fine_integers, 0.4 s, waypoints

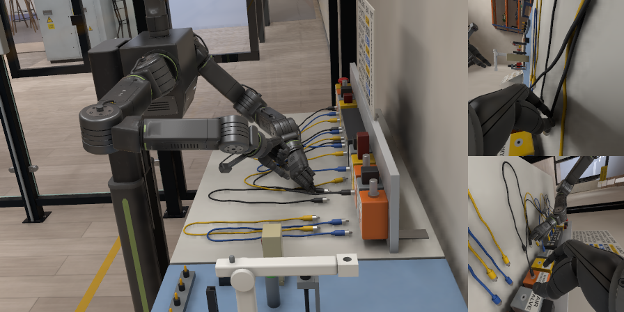R 419 -403 171, 64 2 -76, 0 100 3, 20, tips 13 17 105, 13 62 106, 5 37 62, -8 34 55, -18 32 50. L 481 -184 12, 62 -18 -77, 24 97 -3, 0, tips 12 -32 105, 14 -45 106, 5 -37 59, -8 -34 53, -17 -33 48. Base. Camera 476 -1630 721, -13 92 -38, 99 10 -10
41863,-40297,17079,178,24415,387,1971,1268,1691,10458,1287,6163,10551,549,3682,6223,-808,3391,5540,-1830,3245,5027,48140,-18404,1238,2841,24343,-1474,0,1235,-3151,10453,1437,-4524,10607,533,-3673,5883,-840,-3353,5297,-1748,-3296,4775,0,0,0

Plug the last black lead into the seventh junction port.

41876,-40267,17100,177,24421,384,1961,1242,1632,10424,1292,6185,10569,548,3687,6237,-812,3391,5543,-1816,3240,5028,47871,-17694,7385,2216,24356,-1241,41,1331,-3842,10256,1532,-3615,10306,534,-3676,5505,-838,-3359,5031,-1745,-3340,4506,-2,2,3
